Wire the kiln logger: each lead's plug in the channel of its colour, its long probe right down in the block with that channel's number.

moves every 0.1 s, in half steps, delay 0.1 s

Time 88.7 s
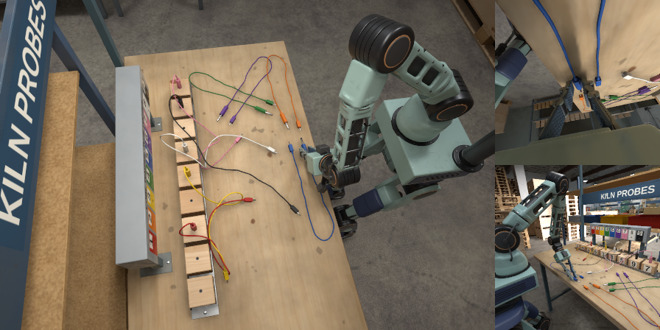C565 R566745378486576563402500479019e572611369

hold
hold
hold
hold
R498490500
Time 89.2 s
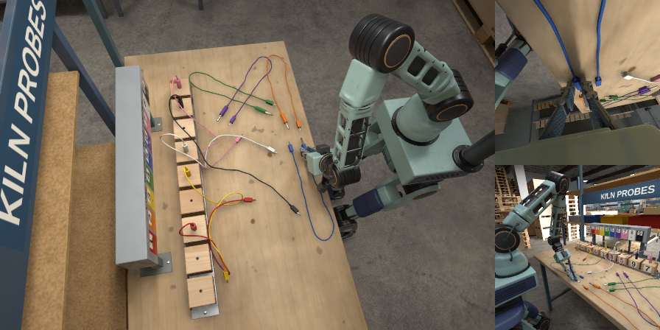C565 R566745378486576563402500478016e572611369

R498472500e517478517
R500446502500502500500
R496424502498502498500
R484406503492508498500
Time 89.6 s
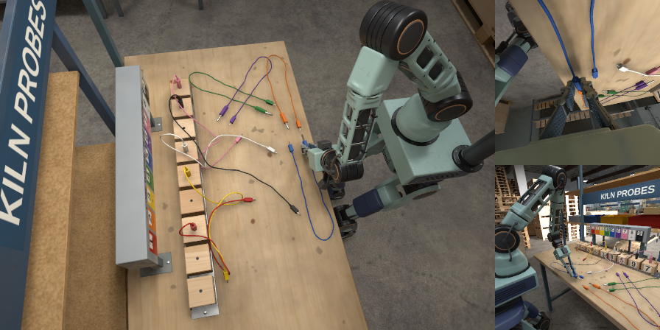C565 R566737378486577562402500479016e577606372

R470398507484518497500
R448396512472530497500
R431398517462542498500
R415400522454550500500
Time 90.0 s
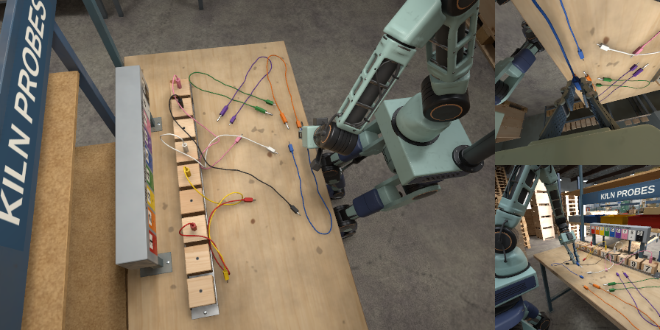C565 R560718380495584553400499491016e597589383

R409404524448552506500
R405404524447554514500e538490552
R407406526449556518500
R409416526451556522500
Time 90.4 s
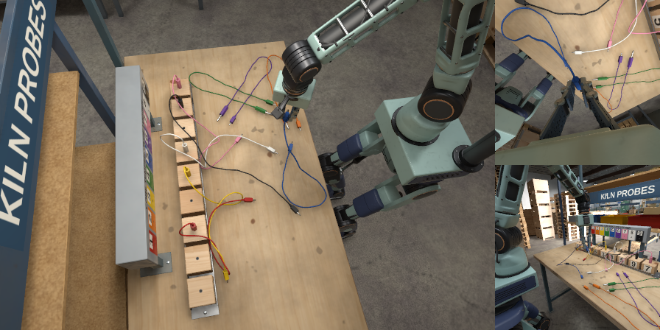C565 R539694385504599513406500535016e610584395

R407430524453554528500
R403454522457554534500
R397482522460556538500
R391512523464556542500
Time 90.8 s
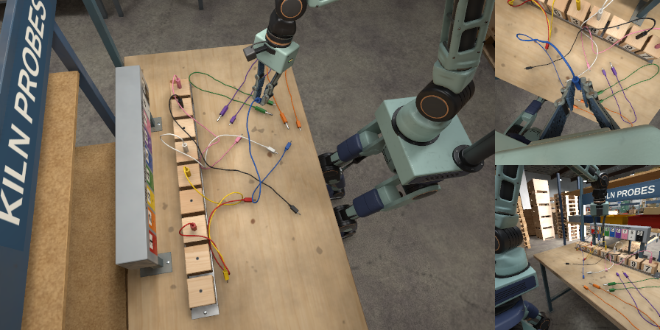C565 R518681389481596481428500570016e614584403

R389534523468554545500
R385544521472556549500
R385546519478552549500
R384544511486544541500
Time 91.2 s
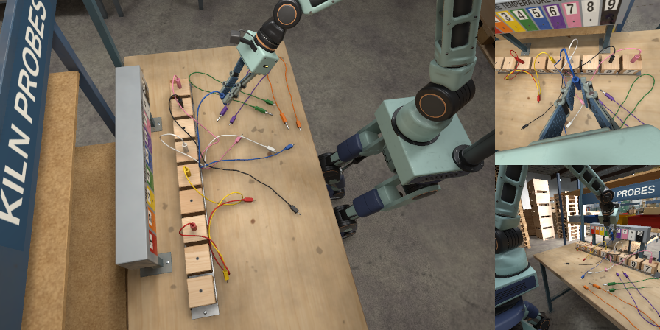C565 R493687394442578476462500592016e611588411

R386542503491534532500
R396548492495524522500
R413554488499512512500
R437562489
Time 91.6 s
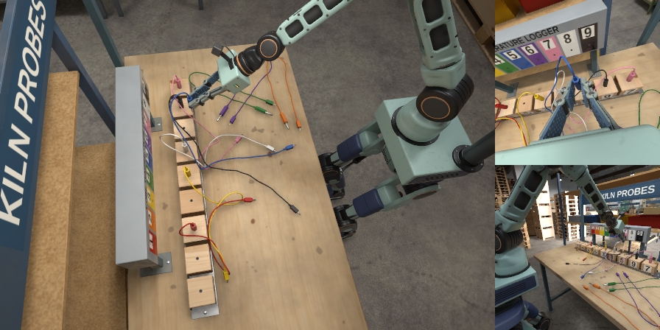C565 R470696395424563487483500599016e595599416

R462570490
R482568493
R496560494500500500500
R500542496
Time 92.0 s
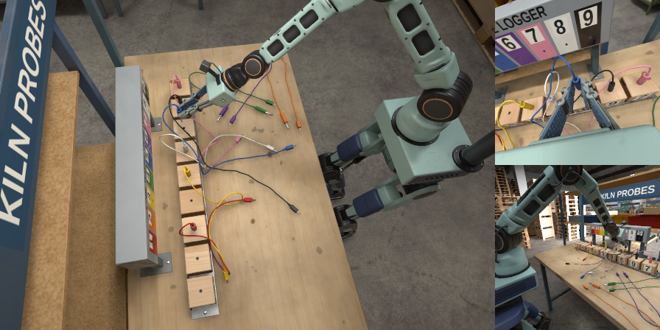C565 R462710394423562488484500599016e583610417

R502526496
R500512498
hold
hold
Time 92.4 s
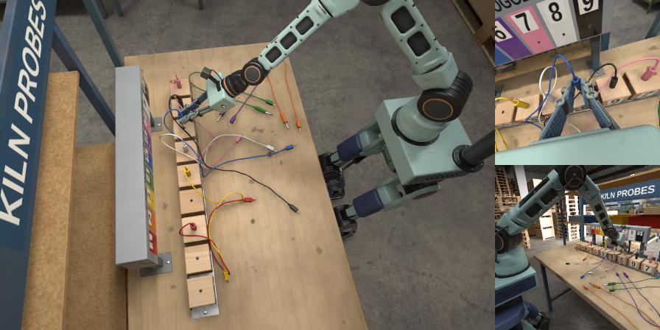C565 R462715393423562488484500599016e581614419

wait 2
R502502500
R502506500
R502510500
R500512500
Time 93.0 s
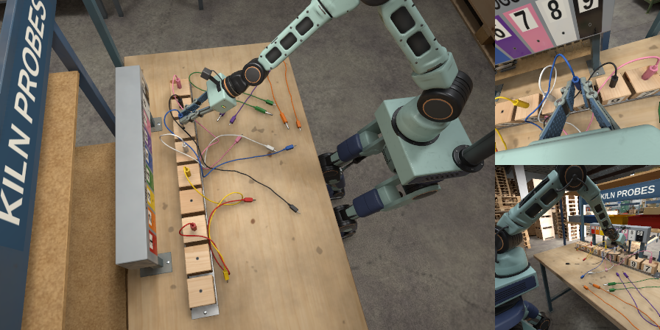C565 R462715393423562488484500599016e580614419

R500514500
R500514500
R500514500
R500510500
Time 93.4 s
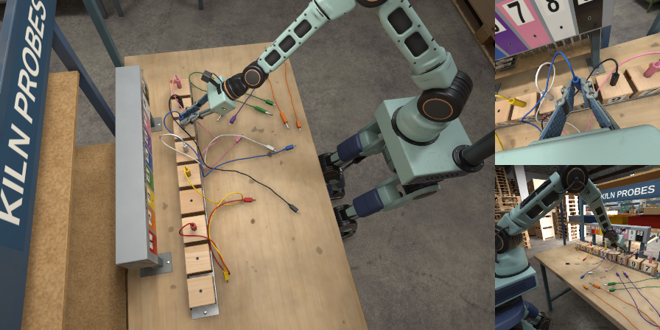C565 R462718393423562488484500599016e579616420

R500506500
hold
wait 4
R500502502
hold
